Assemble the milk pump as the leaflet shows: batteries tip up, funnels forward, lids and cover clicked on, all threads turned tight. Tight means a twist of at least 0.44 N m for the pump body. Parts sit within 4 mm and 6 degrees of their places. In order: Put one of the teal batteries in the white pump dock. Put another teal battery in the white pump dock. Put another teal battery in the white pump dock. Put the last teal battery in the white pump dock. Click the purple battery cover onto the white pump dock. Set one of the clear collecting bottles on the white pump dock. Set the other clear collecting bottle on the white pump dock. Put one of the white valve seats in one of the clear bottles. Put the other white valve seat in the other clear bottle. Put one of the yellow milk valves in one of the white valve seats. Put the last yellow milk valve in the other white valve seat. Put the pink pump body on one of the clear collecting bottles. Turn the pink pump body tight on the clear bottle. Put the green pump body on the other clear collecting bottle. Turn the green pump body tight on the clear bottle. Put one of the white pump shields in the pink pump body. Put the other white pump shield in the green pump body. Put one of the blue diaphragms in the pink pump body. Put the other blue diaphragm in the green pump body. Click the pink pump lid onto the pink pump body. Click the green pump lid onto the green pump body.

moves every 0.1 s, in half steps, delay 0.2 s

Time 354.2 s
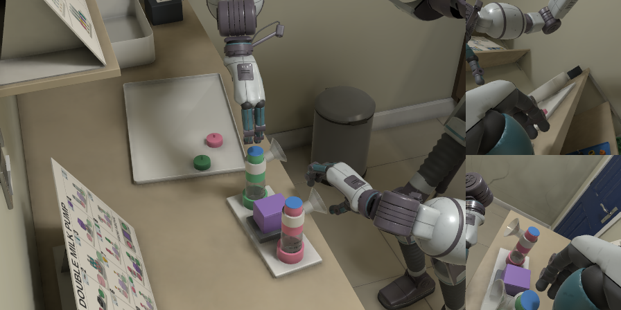C540 R503746578500600500508500400044t521526653i533590655m509590655e505706719 L551794568464582545552558437062t522484653i534401655m509401655e680811542

R462538584e528518576
R464542582e530518572
R466538582500498500500e532514570
R464540584498498500500e534512568
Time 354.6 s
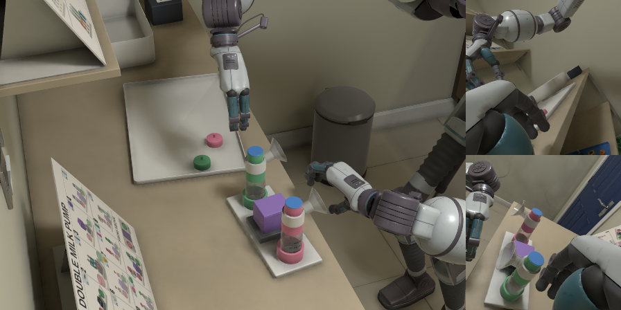C540 R495754597500600499508499400044t521526653i533590655m509590655e511710737 L551795568464582545552558437062t522484653i534401655m509401655e680811542

R464542582e534512562
R464542582e534512556
R466542578e534508554
R468544574500502500500e532506548
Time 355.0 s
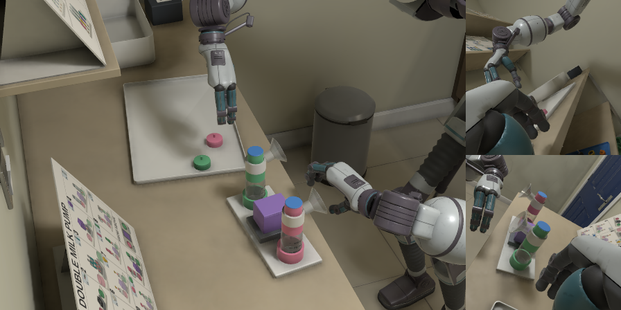C540 R487763615500600497509497400044t521526653i533590655m509590655e519713751 L551794568464582545552558437062t522484653i534401655m509401655e680811542

R474542560e524506534
R484542538500500500500e514508518
R492534518
hold
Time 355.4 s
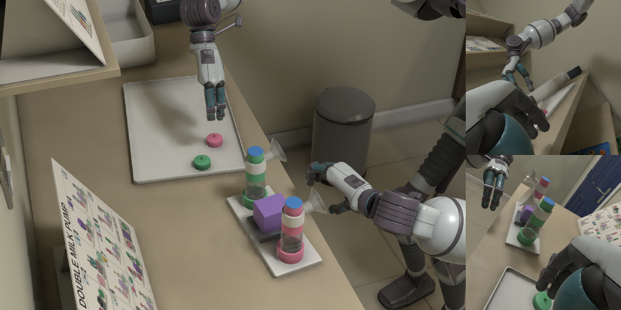C540 R481772630500600497508497400044t521526653i533590655m509590655e525714759 L551794569464582545552558437062t522484653i534401655m509401655e680811542

R498502500500500500500
hold
hold
Rt500497500i500503500m500503500
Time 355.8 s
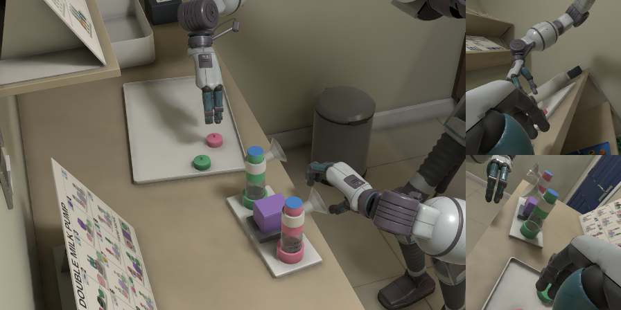C540 R480775631500600497508497400044t521526653i533590655m509590655e525715759 L551794568464582545552558437062t522484653i534401655m509401655e680811541

Rt500493500i500506500m500507500
Rt500493500i500507500
hold
hold
hold
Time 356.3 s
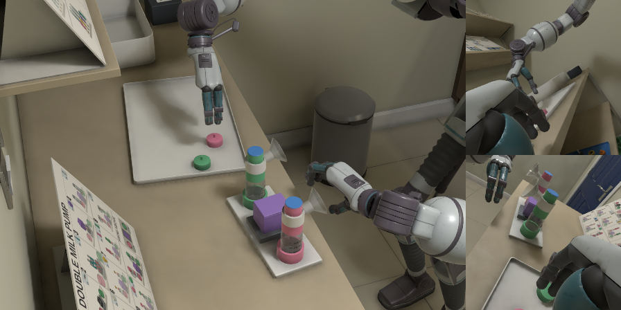C540 R480775631500600497508497400056t521520653i533596655m509597655e525715759 L551794568464582545552558437062t522484653i534401655m509401655e680811542

hold
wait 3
R502518500
R504536498
R504554498
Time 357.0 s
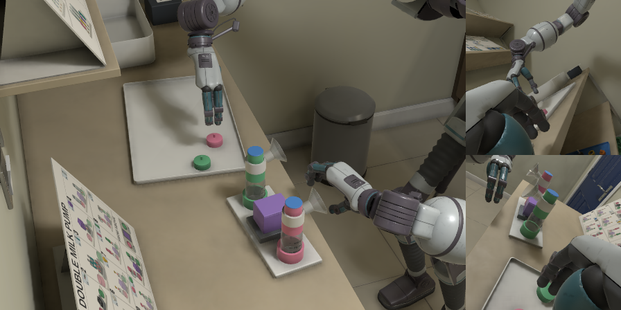C540 R480776631500600497508497400058t521519653i533598655m509597655e525715759 L551794568464582545552558437062t522484653i534401655m509401655e680811542

R502562498
R502566498
R500562500e498514494
R500546502e498508496
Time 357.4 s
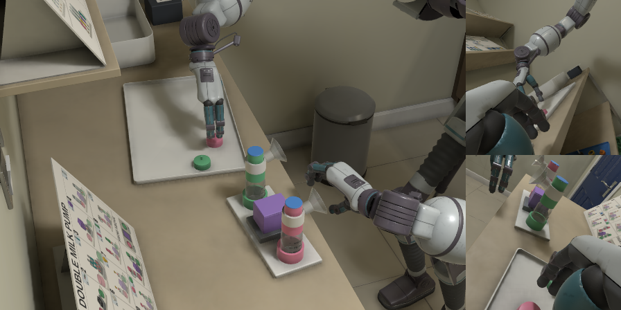C540 R481789630500600497508497400058t521519653i533598655m509597655e525719758 L551794568464582545552558437062t522484653i534401655m509401655e680811541

R500528502e500506498
R500512500
hold
hold
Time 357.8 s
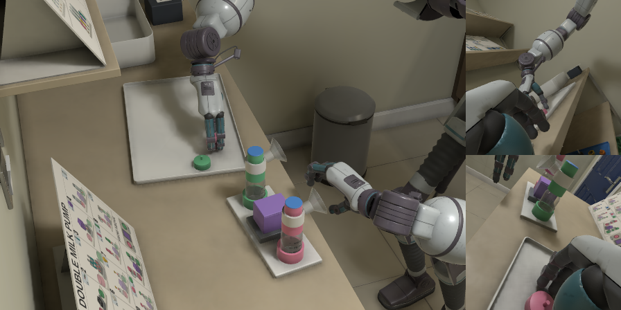C540 R480796631500600497508497400058t521519653i533598655m509597655e525721757 L550794568464582545552558437062t522484653i534401655m509400655e680811542

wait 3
Rt500505500i500496500m500495500
Rt500508500i500493500m500492500
Rt500511500i500490500m500489500
Rt500511500i500489500m500493500
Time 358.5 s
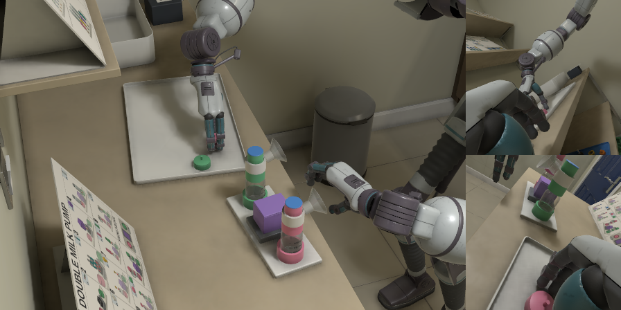C540 R481796630500600497508497400054t521521653i533596655m509595655e524721757 L551794568464582545552558437062t522484653i534401655m509401655e680811542

Rt500508500i500494500m500494499
Rt500504499i500497499
Rt502518495i499491497m499489496
Rt503531490i498484496m499483494
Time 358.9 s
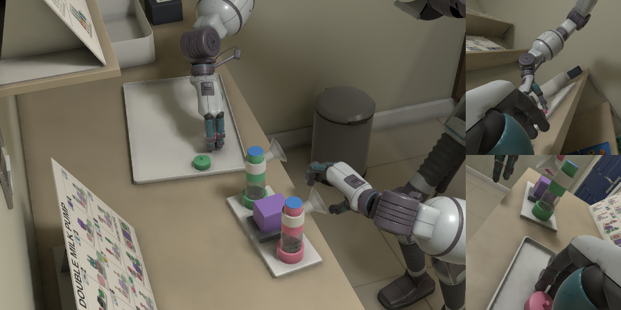C540 R481796630500600497508497400039t521528654i534587655m509587655e524721757 L551794568464582545552558437062t522484653i534401655m509401655e680811542

R500488500t503536488i498483495m499482493
R500462500t503536488i498481495m499481493
R500430498m499481493
R502406496
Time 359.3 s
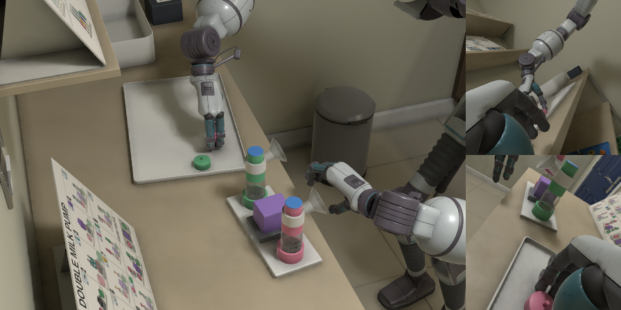C540 R480794630500600497508497400034t522531653i533586654m509586654e525720757 L550795568464582545552558437062t522484653i534401655m509401655e680811542

R506396484e494468498
R516400466t502533489i498483495m500483493e484472482
R522410446t502532490i498484496m500484494e476480468
R528424430t502530491i498485496e468480454
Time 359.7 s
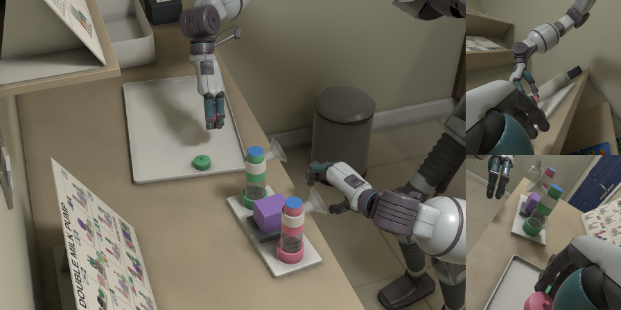C540 R482774628500600497508497400034t522531653i534585654m508585654e524714757 L551794569464582545552558437062t522484653i534401655m509401655e680811542

R534436418t502529491m499485495
R538448410t502528492i498486497
R540454406t501527492m500486495
R540458406m500486495e462484424
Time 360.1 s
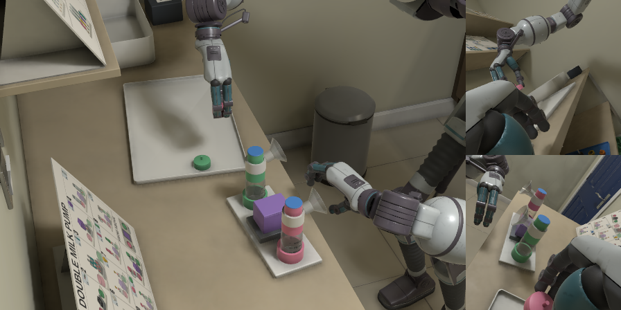C540 R488758613500600497508497400034t522530653i534585654m509585654e516711745 L551795568464582545552558437062t522484653i534401655m509401655e680811541

R542462406t501526492i499487496e464480420
R542460404t501525493m499487495e466480416
R540460404e470482416
R540462404t501527492m499486495e474480414
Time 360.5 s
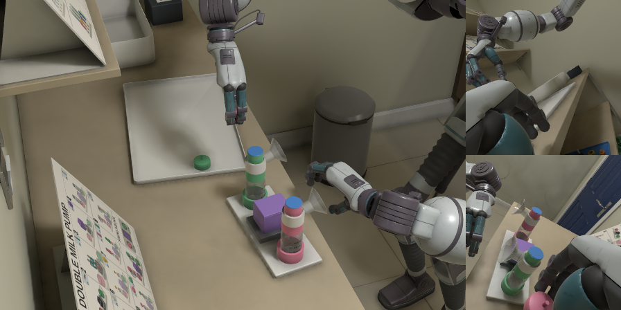C540 R497749592500600498508498400035t522530653i534585655m509585655e508707728 L550794568464582545552558437062t522484653i534401655m509401655e680811541

R540460404t502529492i498486497m500485495e476478408
R542462406t502530491e480480406
R542462406t502531490i498485496m500484494e486476406
R540458404t502530491e490472406
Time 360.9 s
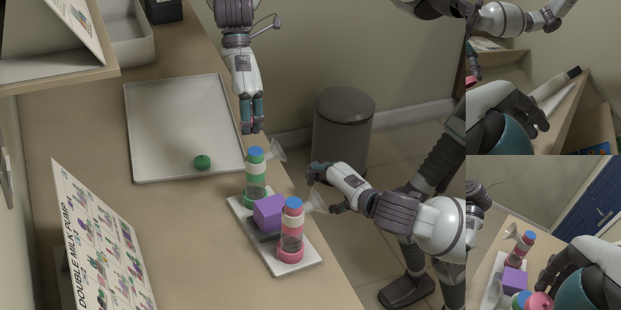C540 R506741571501600498508498400035t522530653i534585654m509585655e503703708 L551795569464582545552557437062t522484653i534401655m509401655e680811541

R542462406e494472404
R542466406t502529491i498486496m499485494e498476402
R540466402e504472400
R542480400
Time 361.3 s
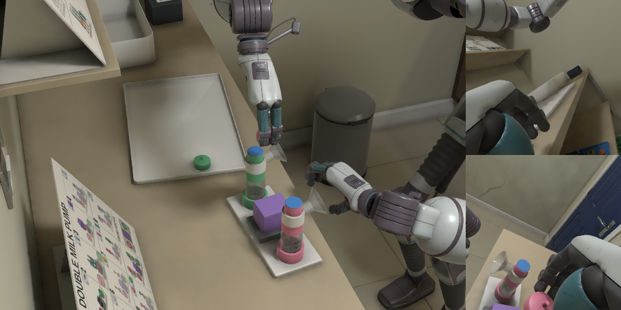C540 R516732550501600498508498400034t522530653i534585654m509585655e501696687 L551795568464582545552558437062t522484653i534401655m509401655e680811542

R540506408
R534546424
R522574450e504530458
R510586478e500536486
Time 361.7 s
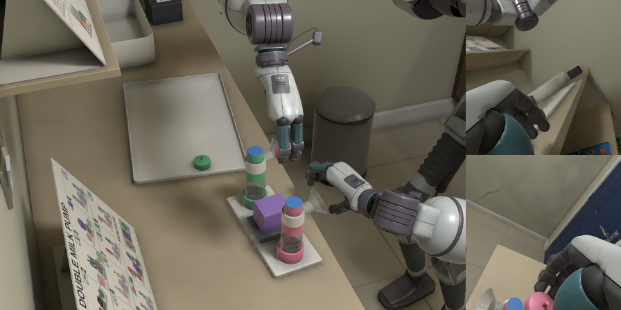C540 R525731530501600498508498400034t522530653i534585654m509585654e503696667 L551795568464582545552558437062t522484653i534401655m509401655e680810542

R500580498
R498560504
R500542502
hold
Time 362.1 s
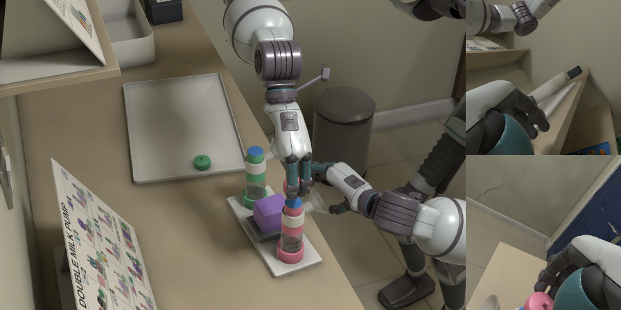C540 R526747525501600497508497400034t522530653i534585654m509585654e503704665 L550794568464582545552558437062t522484653i534401655m509401655e680811541

R502502500
hold
hold
R500502500t503531491i497485496m499485495
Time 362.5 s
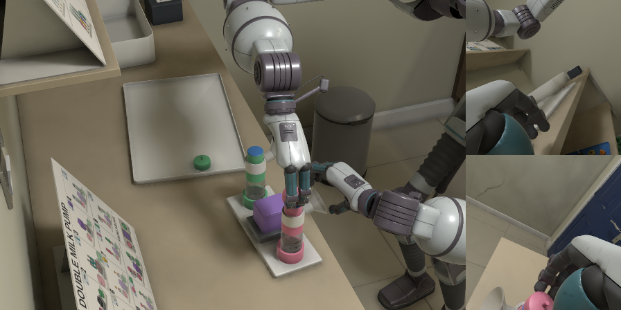C540 R527751525501600497508497400035t522529653i534585654m509585654e503705665 L551794568464582545552558437062t522484653i534401655m509401655e680811541

R500506498
R502508498
R502508498
R502508500
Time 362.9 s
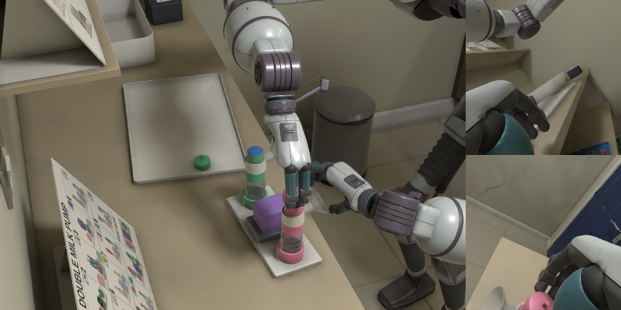C540 R527752525501600497508497400036t522529653i533585655m508585655e503706665 L551794568464582545552558437062t522484653i534401655m509401655e680811541

R502510500
R500510500
R500512500
R500512500
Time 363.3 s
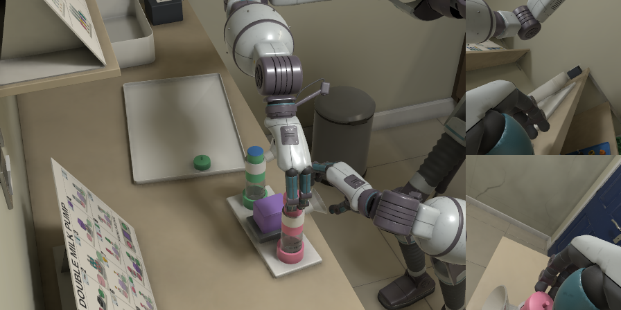C540 R527753525501600497508497400036t522529653i533586655m508585655e503707665 L551794568464582545552558437062t522484653i534401655m509401655e680811541

R500512500
R500510500
R500512500
R500514500t502530491m500485495e500498500
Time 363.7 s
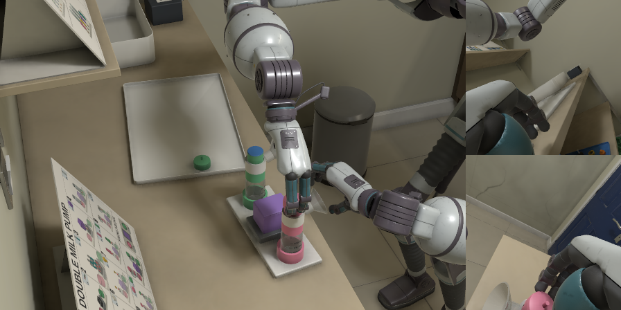C540 R527756525501600497508497400036t522529653i533586655m508585655e503708665 L551794568464582545552558437062t522484653i534401655m509401655e680811541

R500518500
R500522500
R500526500
R500530500t503532491i498484496m500483494
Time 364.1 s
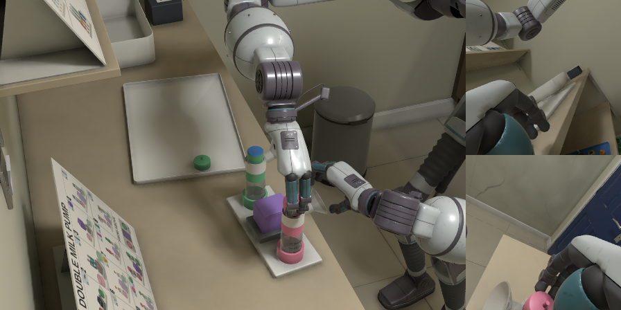C540 R527756525500600496508496400036t522529653i533586655m508585655e503707665 L551794569464582545552558437062t522484653i534401655m509401655e680811542

R500534500t503533490i498483496
R500536500t503534489i498483495
R498502498
hold
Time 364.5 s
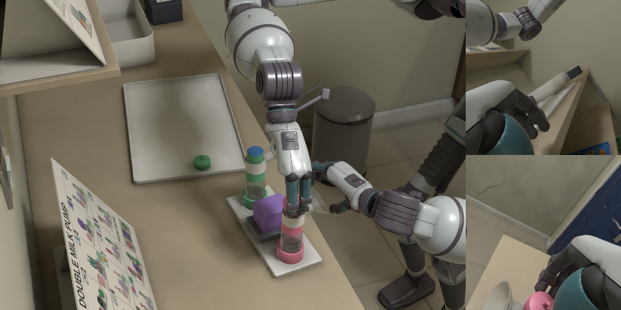C540 R527757525500600496508496400036t521529653i533585655m509585654e503708665 L551794569464582545552558437062t522484653i534401655m509401655e680811542

hold
L500500500
hold
hold
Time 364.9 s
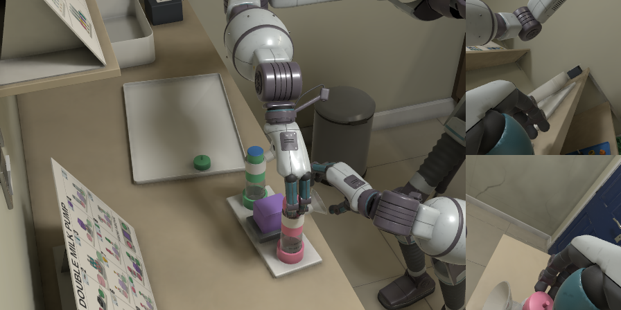C540 R527756524501600497508497400036t521529653i534585654m509585655e503708665 L551794568464582545552558437062t522484653i534401655m509401655e680811541

R500504500t503532491i498484496
R500502502t501516497i499492499m500492498
R500500502t500500499i499500500m500499500
Rt500499500i500501500m500501500
hold
Rt500501500i500501500m500501500
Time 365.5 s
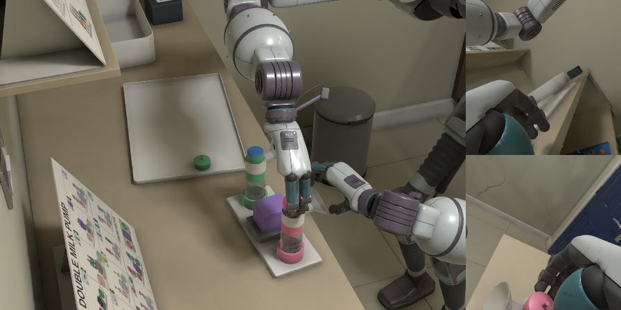C540 R527756525501600497508497400039t521527653i534586655m509586655e503708665 L551795568464582545552558437062t522484653i534401655m509401655e680811542

Rt500500499i500501500m500502500
Rt500496500i500505500m500506500
Rt500492500i500510499m500510499
hold
Rt500496501i500505500m500504500
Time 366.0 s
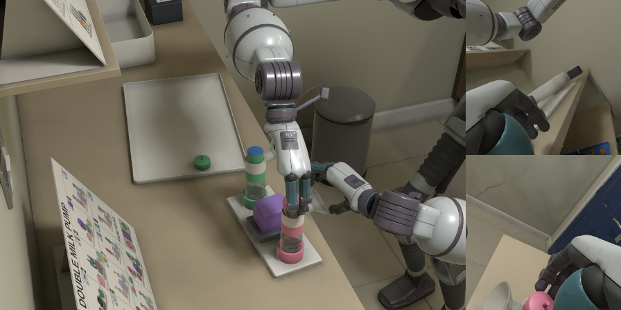C540 R527756525501600497508497400046t521524653i534590655m509591655e503708665 L551795568464582545552558437062t522484653i534401655m509401655e680811542

Rt500499500
R500496500i500499500
R500478500t500501500i500499500
R498456502500502500500
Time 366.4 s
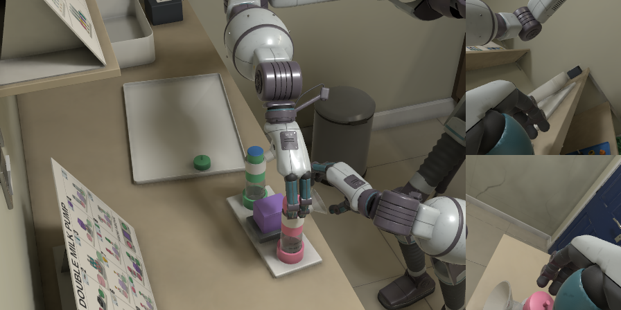C540 R527756525501600497508497400058t521519653i534597655m509597655e503708665 L551795568464582545552558437062t522484653i534401655m509401655e680811542

R490434518500508500500e498458514
R476428538502516500500e494450538
R460448562500526500500e492460562
R450484580500534500500
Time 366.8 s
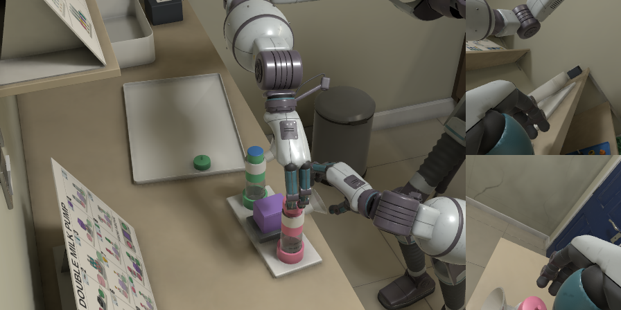C540 R525745527500600497504497400056t521520653i534596654m509597655e502700669 L550794568464582545552558437062t522484653i534401655m509401655e680811542

R442500586500536500500
R442514586502536500500
R444520584502536500500e500498582
R446522584502536500500e504496578
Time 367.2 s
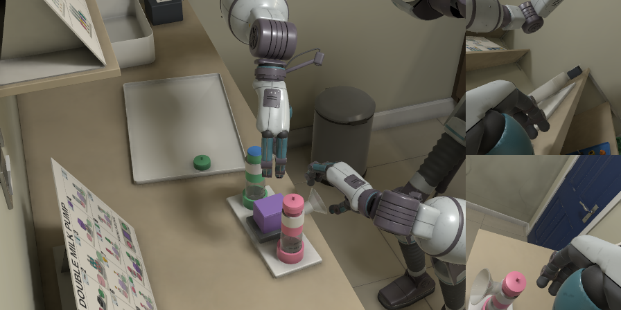C540 R514742544500600497480497402056t521520653i534596654m509597655e501698687 L551795569464582545552558437062t522484653i534401655m509401655e680811542

R446522584502536500500e506500576
R446522584502536500500
R444524586502536502500
R444520584500536502500
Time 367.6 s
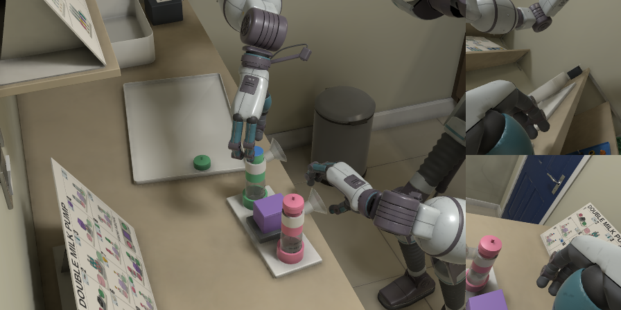C540 R502746562500600497454498411056t521520653i534596654m509597655e502699705 L551795568464582545552558437062t522484653i534401655m509401655e680811542

R446522584502536500500e514502570
R446524586502536500500
R446524584502536502500
R444528584502536502500
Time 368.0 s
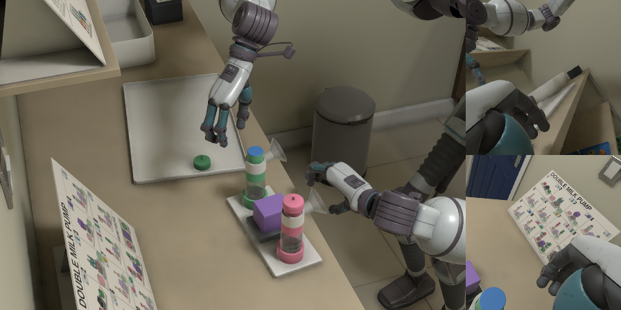C540 R490751581499600498431498427056t521520653i534596654m509597655e505701720 L551795568464582545552558437062t522484653i534401655m509401655e680811542

R446536582502536502500e518512554
R450546576500534502500e518512550
R462562560500526500500e514520536
R474576540502516500500e508530520
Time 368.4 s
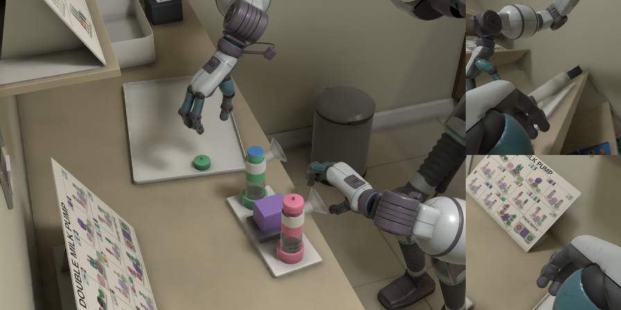C540 R478758599498600498414497449056t521520653i534596654m509597655e510704732 L551794568464582545552558437062t522484653i534401655m509401655e680811542

R486570520502508502500e504528508
R498558504e500522498
R502530498
hold
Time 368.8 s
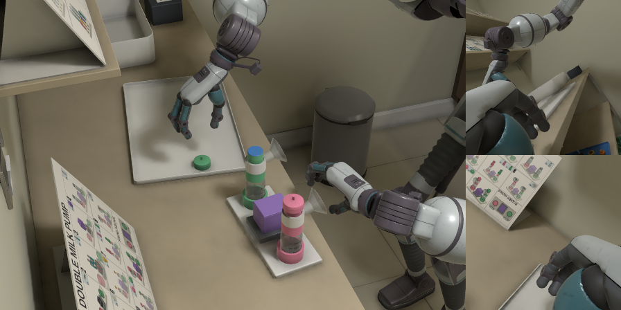C540 R473773607498600499409497458056t521520653i534596654m509597655e511710735 L550795568464582545552558437062t522484653i534401655m509401655e680811542

hold
hold
R500518500t500498500i500501500m500501500
R502536498
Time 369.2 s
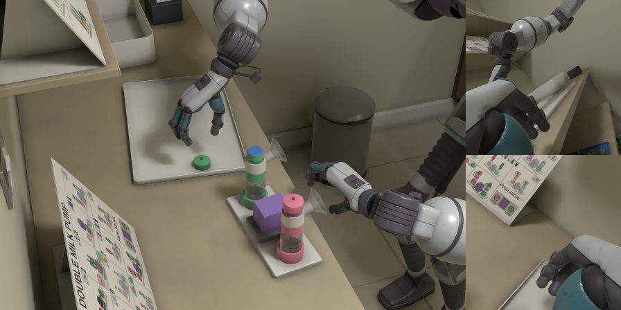C540 R473775607497600499409497458056t521520653i534596654m509597655e511710735 L551795568464582545552558437062t522484653i534401655m509401655e680811542

R502554498
R502562498
R500566500e500522496
R500564502e500518494
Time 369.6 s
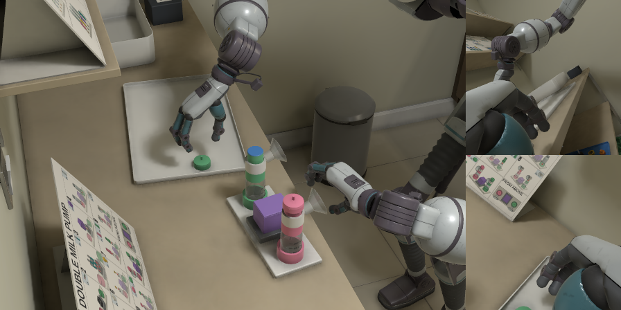C540 R474784606497600499409497458059t521518653i534597654m509597655e511715733 L551795568464582545552558437062t522484653i534401655m509401655e680811542

R500546500
R502528500
R500510500
hold
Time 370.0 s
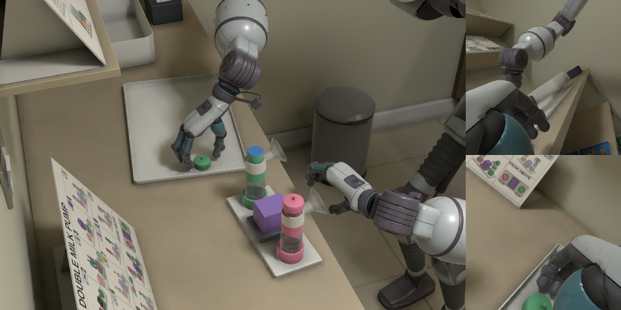C540 R474796606497600499409497458059t521518653i534597654m509597655e511718732 L551795568464582545552558437062t522484653i534401655m509401655e680811542

hold
Rt500502500i500498500m500498500
Rt500506500i500495500m500494500
Rt500509500i500492500m500491500
Rt500511500i500490500m500490500
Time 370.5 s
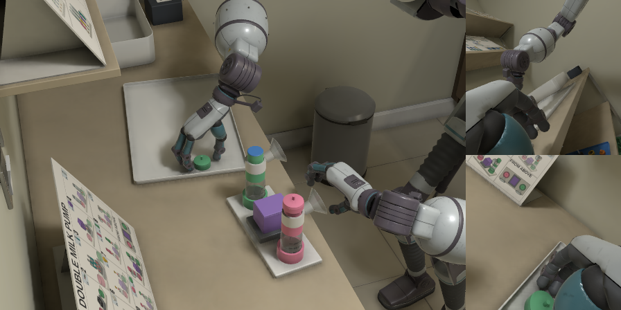C540 R474796606497600499409497458057t521519653i534596654m509596655e511719732 L551795568464582545552558437062t522484653i534401655m509401655e680811542

Rt500511500i500489500
Rt500504500i500495500m500494500
Rt501505498i499498499m500496498
Rt502520495i498492498m500490496
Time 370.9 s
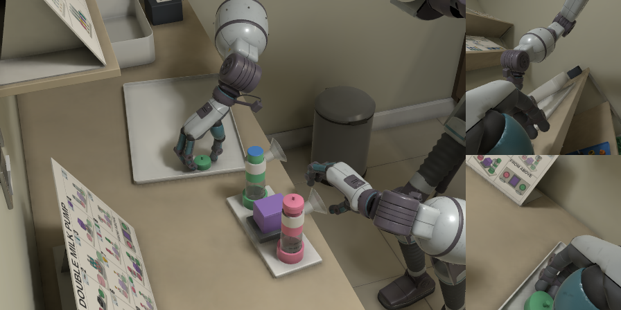C540 R474796606497600499409497458039t521527654i534587655m509587655e511719732 L551795568464582545552558437062t522484653i534401655m509401655e680811542

Rt504534490i498486496m499485494
Rt504536489i498483496m499484494
R500496498t504536488i498481495m499481493
R502478496500498500500t503535488
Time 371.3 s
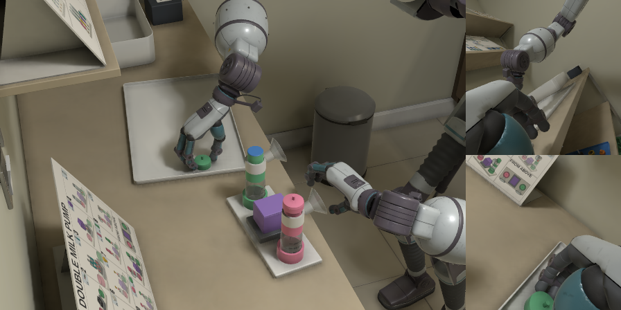C540 R474796606497600499409497458036t522530653i534586654m509586654e511719732 L551795568464582545552558437062t522484653i534401655m509401655e680811542

R508456492500494500500
R522434478500484500500
R536424462500474498500t503534489m499482494e492462488
R544422452500468498500t503532490i498483495m499483494
